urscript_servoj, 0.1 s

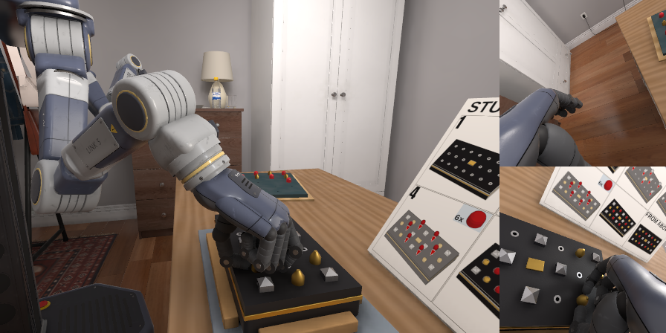R joints 92 35 -22 83 30 -80 -24, 278 -684 46, 0 0 -100, 75 -66 0, 8, tips 18 30 106, 18 63 107, 7 44 65, -10 43 58, -22 41 52. L joints -58 59 65 134 -44 -108 -47, 401 175 194, 0 -1 -100, -100 0 0, 96, tips 15 12 123, 21 -106 124, 4 -106 125, -13 -107 122, -28 -104 102. Torso joints 454. Base. Camera 108 -942 248, 51 83 -21, 85 -52 0
servoj([1.6006, 0.6096, -0.3778, 1.4419, 0.5154, -1.4039, -0.4200]) # right
rq_move(233) # right
set_thumb([0.018, 0.030, 0.106]) # right
set_index([0.018, 0.063, 0.107]) # right
set_middle([0.007, 0.044, 0.065]) # right
set_ring([-0.010, 0.043, 0.058]) # right
set_little([-0.022, 0.041, 0.052]) # right
servoj([-1.0188, 1.0226, 1.1313, 2.3466, -0.7764, -1.8874, -0.8252]) # left
rq_move(0) # left
set_thumb([0.015, 0.012, 0.123]) # left
set_index([0.021, -0.106, 0.124]) # left
set_middle([0.004, -0.106, 0.125]) # left
set_ring([-0.013, -0.107, 0.122]) # left
set_little([-0.028, -0.104, 0.102]) # left
set_torso([0.454])
set_base([0.000, 0.000, 0.0000])

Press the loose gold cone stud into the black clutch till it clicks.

servoj([1.5981, 0.6202, -0.3754, 1.4454, 0.5168, -1.4158, -0.4139]) # right
rq_move(231) # right
set_middle([0.007, 0.044, 0.071]) # right
set_ring([-0.010, 0.040, 0.062]) # right
set_little([-0.021, 0.039, 0.057]) # right
set_base([0.000, 0.000, 0.0002])
